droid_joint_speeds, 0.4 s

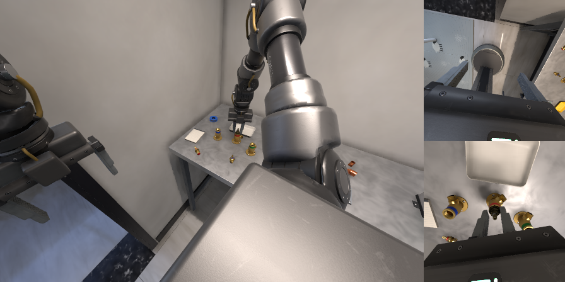R joints -41 140 -34 104 -2 22 -173, 368 -621 77, 0 0 -100, -85 -52 0, 26. L joints 143 -2 -109 107 -51 44 -154, 386 -22 316, 0 0 -100, 0 -100 0, 110. Torso joints 730. Camera 101 -65 580, 45 -57 -69, -79 -62 0

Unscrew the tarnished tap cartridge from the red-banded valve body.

[0.02, -0.03, 0.03, -0.01, -0.06, 0.00, 0.23, 0.74, 0.00, 0.00, 0.00, 0.00, 0.00, 0.00, 0.00, 0.00, 0.000]
